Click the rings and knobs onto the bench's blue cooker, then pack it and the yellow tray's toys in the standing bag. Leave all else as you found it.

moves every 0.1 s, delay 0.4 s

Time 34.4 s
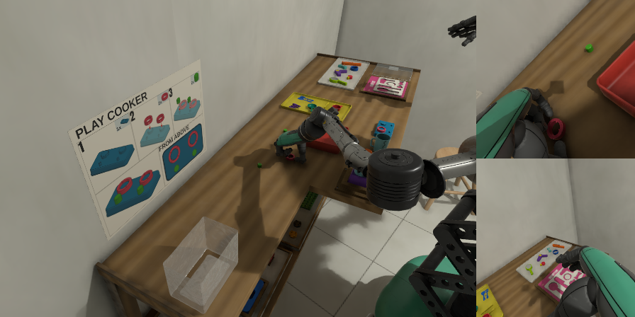C537 R692586545424564513509490599096t515488623i521606624m504606625r487607622l472604602e776628502 L540664468500600500578500437025t517481607i516425608m506457574r490460566l479461559e573602369

Lt501497500i501505500
Lt501496500i501505500
Lt500500499i500501499
Lt499498498i500503498m500500498r500500499l500500499
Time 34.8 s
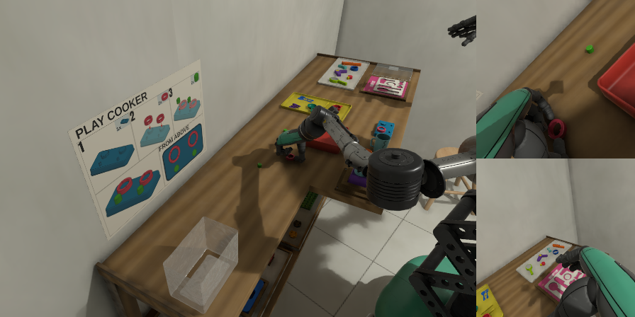C537 R692586545424564513509490599096t515488623i521606624m504606625r487607622l472604602e776628502 L540663468500600500578500437017t517477607i517432608m506457574r490460566l479461559e573602369

Lt500494498i501506497m500500497r500500497l500500497
Lm500500497
Lt500493498i501507497m500500497r500500497l501500497
L500498500i501508497m500500497r500500497
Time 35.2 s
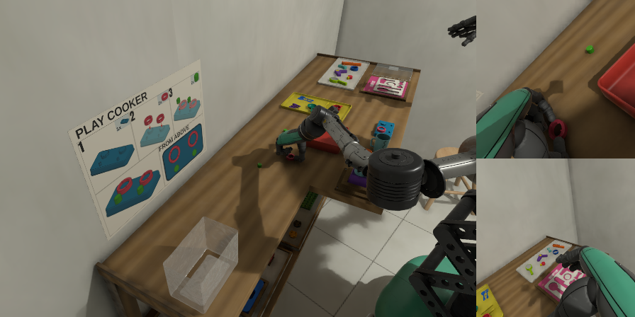C537 R692586545424564513509490599096t515488623i521606624m504606625r487607622l472604602e776628502 L540663468500600500578500437015t517476607i517435608m506457574r490460566l479461559e573602369

L500494500m500500497r500500497l501499498
L501486500m500500497r500500497l500500498
L502476501
L509470505503501503500m500500497r500499497l500500498
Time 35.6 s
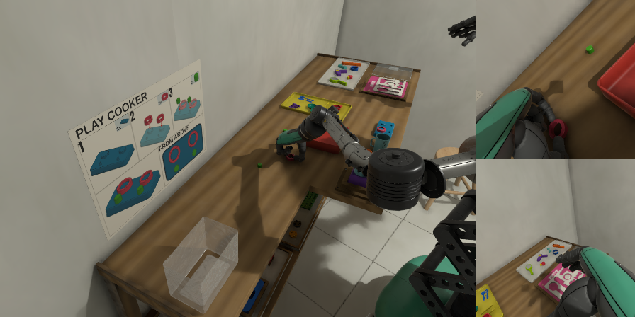C537 R692586545424564513509490599096t515488623i521606624m504606625r487607622l472604602e776628502 L540663468500600500578500437014t517474607i517434608m507456570r490460562l479461556e573602369

L520470510507504507500
L532475515511507511500m500500497l500499498
L542484519514508514500m500499498r499499499
L548490522516510515500
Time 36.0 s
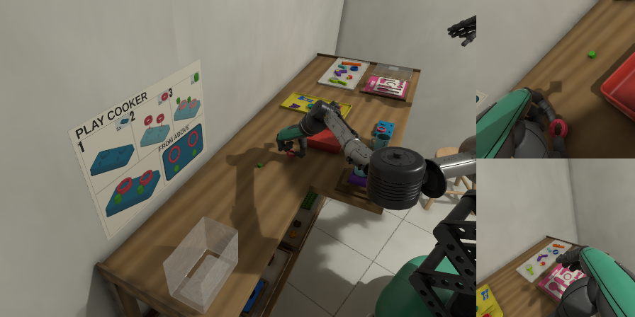C537 R692586545424564513509490599096t515488623i521606624m504606625r487607622l472604602e776628502 L541655469500600500578500437014t517474607i517434608m507456567r491460559l479460553e573600368

L550493524516510514500e500507504
L550495525513510511500r500499499l500499499e497507511
L550496525510511506500e497510518
L549498525507511503500e496510523
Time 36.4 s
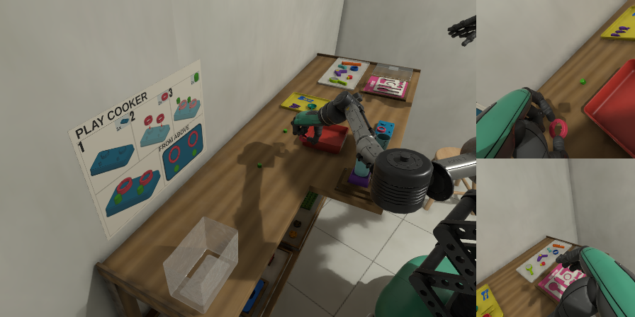C537 R692586545424564513509490599096t515488623i521606624m504606625r487607622l472604602e776628502 L553646475486598515571521433014t517474607i517434608m507456564r490459557l479459551e574600365

L548498526505510501500
L547499526502510499500
L547500526498511498500
L547501527494511497500e499501542
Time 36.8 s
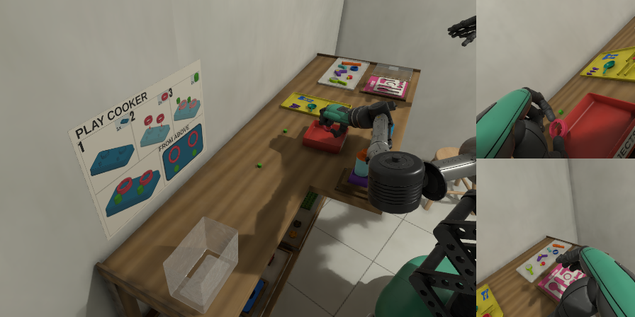C537 R692586545424564513509490599096t515488623i521606624m504606625r487607622l472604602e776628502 L574644486475589537555545429014t517474607i517434608m507455563r490458556l478458551e573604369

L547501528492510495500e502497547
L546499528487510495500e505493552
L546498529481510495500e510488559
L545499529477511494500e516484561
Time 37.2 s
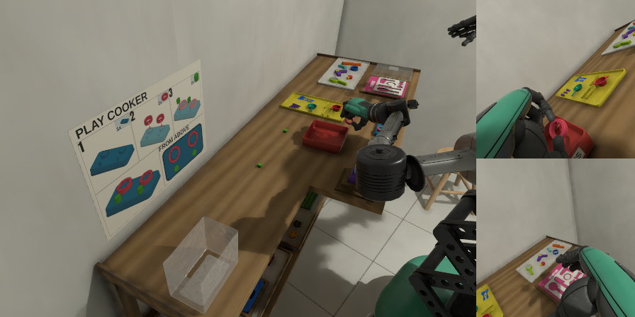C537 R692586545424564513509490599096t515488623i521606624m504606625r487607622l472604602e776628502 L595643497481588543543547423014t517474607i517434608m507455563r490458556l478458550e572608383

L541500527476511494500
L533507520482509496500
L524518513491504497500
L514523507497501499500
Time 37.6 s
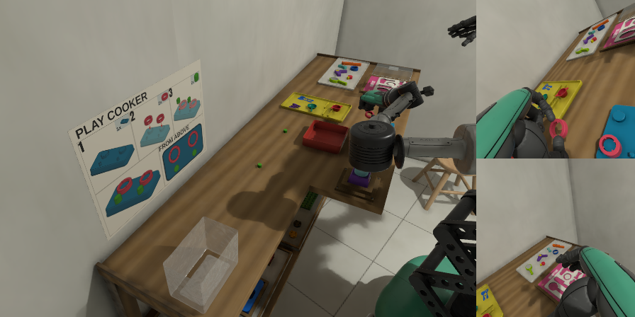C537 R692586545424564513509490599096t515488623i521606624m504606625r487607622l472604602e776627502 L618644510494597522532523408014t517474607i517434608m507455563r490458556l478458550e577603412

L506521502
L502514500
hold
hold
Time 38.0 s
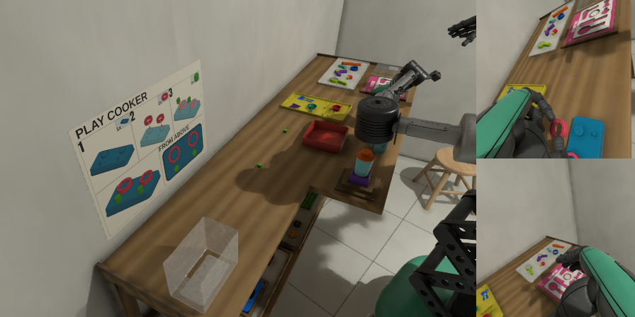C537 R692586545424564513509490599096t515488623i521606624m504606625r487607622l472604602e776628502 L631648517500600500523500403014t517474607i517434608m507455563r490458556l478458550e583602425

hold
hold
hold
L499500499
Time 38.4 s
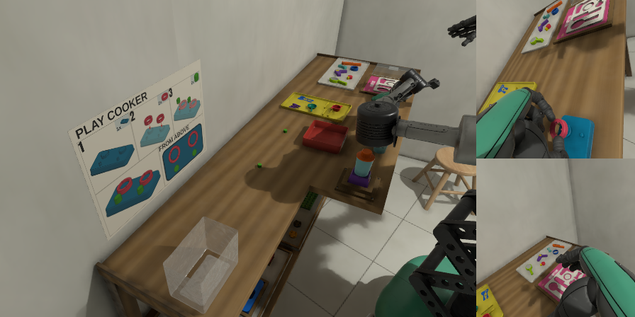C537 R692586545424564513509490599096t515488623i521606624m504606625r487607622l472604602e776628502 L632654517500600500523500403014t517474607i517434608m507455563r490458556l478458550e585606426

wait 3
L500501500
L501503500
L501504501
L501504501e500498501
L501503501
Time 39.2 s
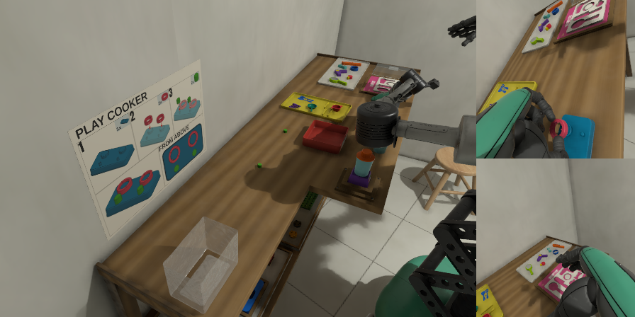C537 R692586545424564513509490599096t515488623i521606624m504606625r487607622l472604602e776628502 L632654517500600500523500403014t517474607i517434608m507455563r490458556l478458550e585606425

L501503501
L501504500
L501505500
L500504500
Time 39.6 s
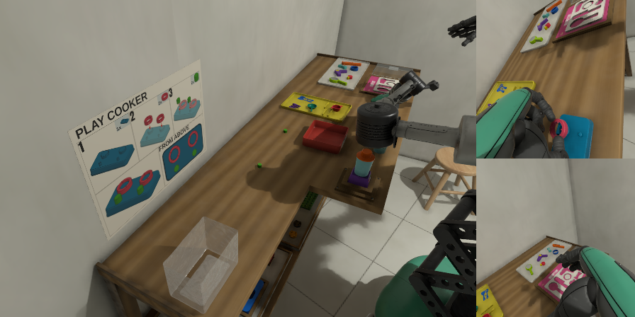C537 R692586545424564513509490599096t515488623i521606624m504606625r487607622l472604602e776628502 L632656518500600500523500403014t517474607i517434608m507455563r490458556l478458550e585606426

L500500500
hold
hold
hold
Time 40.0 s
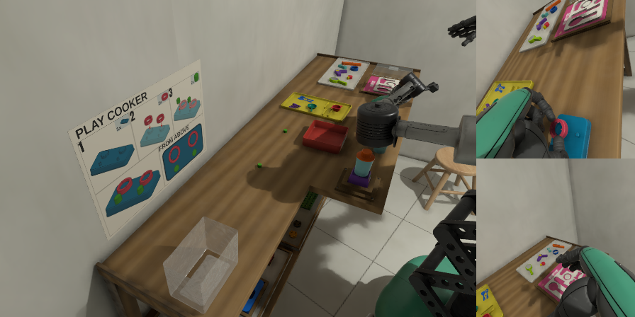C537 R692586545424564513509490599096t515488623i521606624m504606625r487607622l472604602e776628502 L633658518500600500523500403014t517474607i517434608m507455563r490458556l478458550e585607426

hold
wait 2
L501499499
L501498499
L500498500
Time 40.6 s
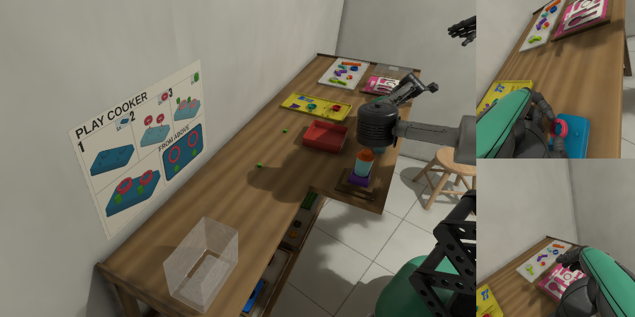C537 R692586545424564513509490599096t515488623i521606624m504606625r487607622l472604602e776628502 L633658518500600500523500403014t517474607i517434608m507455563r490458556l478458550e585606426

L499500501
L499502501
L500503500
L499504501
L498504502
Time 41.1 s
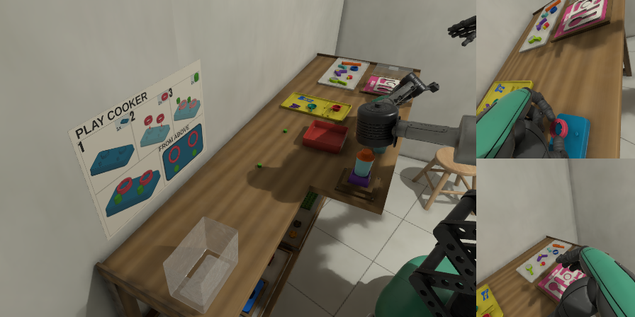C537 R692586545424564513509490599096t515488623i521606624m504606625r487607622l472604602e776628502 L633657518500600500523500403014t517474607i517434608m507455563r490458556l478458550e585606426

L498504501
L500500500
hold
L500500500
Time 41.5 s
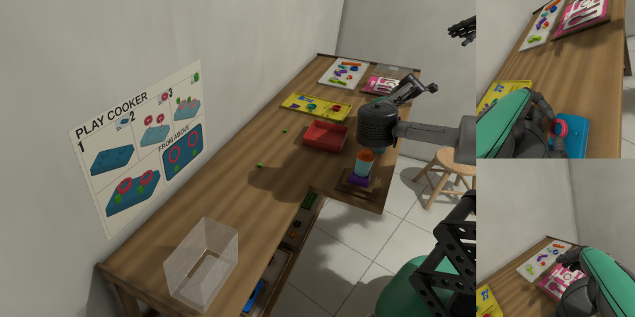C537 R692586545424564513509490599096t515488623i521606624m504606625r487607622l472604602e776628502 L632659518500600500523500403014t517474607i517434608m507455563r490458556l478458550e585607426

hold
hold
hold
L499499500
